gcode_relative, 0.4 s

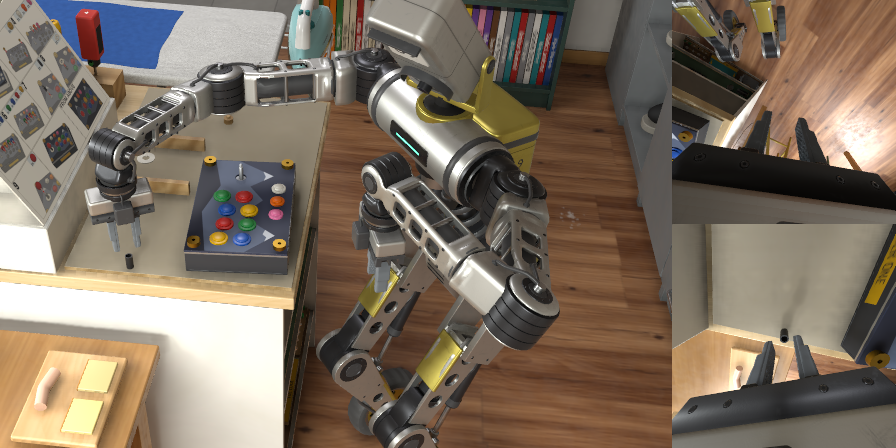R 590 -186 931, -1 0 -100, -99 14 1, 27. L 279 179 1017, 0 0 -100, 29 96 0, 34. Base. Camera 919 1088 2071, -40 -65 -65, -87 49 4

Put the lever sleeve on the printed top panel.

T1 G91 G1 X0.7 Y-0.1 Z-0.6
